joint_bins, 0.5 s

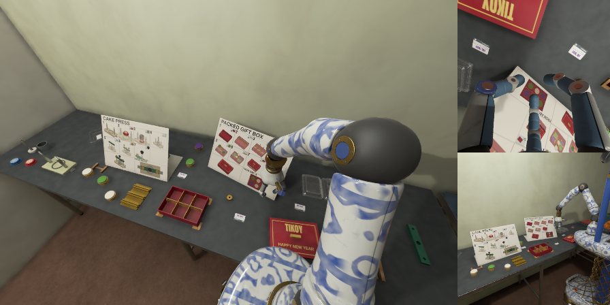R joints -8 26 15 116 -14 40 -58, 443 131 154, 0 -5 -100, 0 100 -5, 37, tips 0 -26 146, 23 14 147, -22 14 147. Torso joints 588. Base. Camera 17 173 813, 65 21 -73, 31 -95 0

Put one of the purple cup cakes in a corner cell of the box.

130 128 128 129 129 128 126 65 128 128 128 128 128 128 128 128 128 128 140 99 128
